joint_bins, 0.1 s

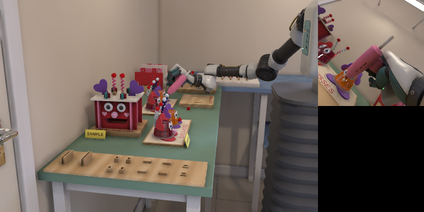R joints 24 44 53 154 -51 -123, 608 -441 104, 90 23 -36, 28 33 90, 0, tips 2 23 120, 19 32 101, 5 36 104, -8 26 74, -18 29 79. Torso joints 360. Base. Camera 334 1191 434, 18 -95 -27, -98 -19 0

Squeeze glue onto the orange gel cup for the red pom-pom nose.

118 133 143 130 135 143 1 128 128 128 128 128 128 128 128 128 128 128 128 128 128 128 128 128 128 128
